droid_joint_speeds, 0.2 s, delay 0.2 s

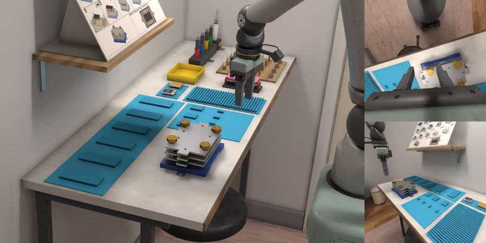R joints -46 13 -75 126 17 52 154, 382 -134 183, 0 0 -100, 21 98 0, 50. Torso joints 535. Camera 67 1387 839, 28 -86 -43, -94 -33 5

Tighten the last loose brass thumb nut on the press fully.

done
